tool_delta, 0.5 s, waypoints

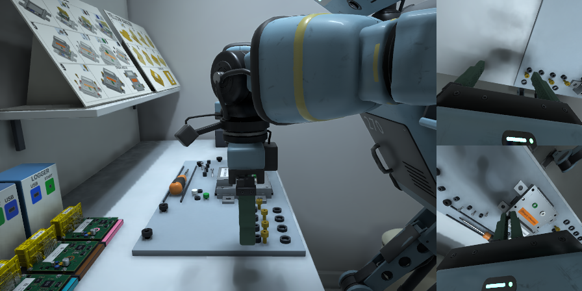R 44 197 818, 0 100 1, 79 1 -62, 8. L 35 215 430, 0 100 0, 6 0 100, 101. Base. Camera 308, -1 23 97, 100 4 0

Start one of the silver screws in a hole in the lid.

R493515529500500491492 L500500501 B500500500
